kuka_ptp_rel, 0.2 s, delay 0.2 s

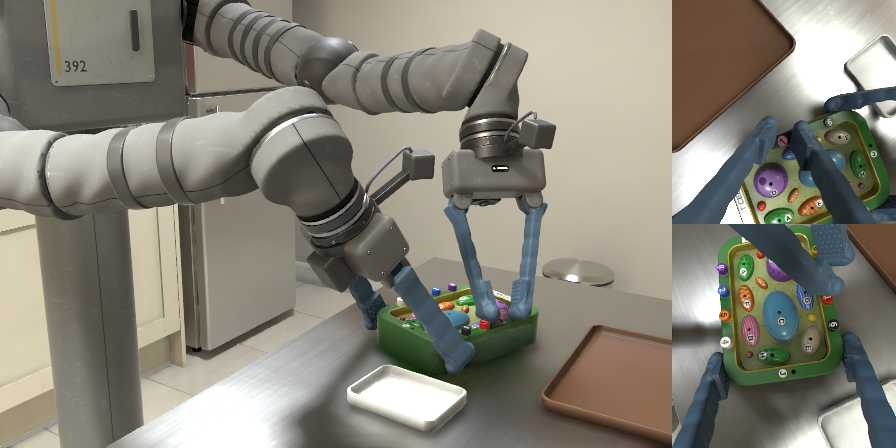R joints 58 13 -40 55 96 -93 -25, 710 -58 24, 15 56 -82, 96 -26 0, 111. L joints 71 -5 -40 31 70 -86 3, 779 1 52, 30 -30 -91, -71 -71 0, 14. Camera 1066 -623 315, -61 75 -26, 77 63 0

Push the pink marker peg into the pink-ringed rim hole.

R: GRIP(102.9)
L: PTP_REL {A1 0.97, A2 -0.38, A3 0.29, A4 -0.80, A5 0.21, A6 -0.51, A7 0.06}
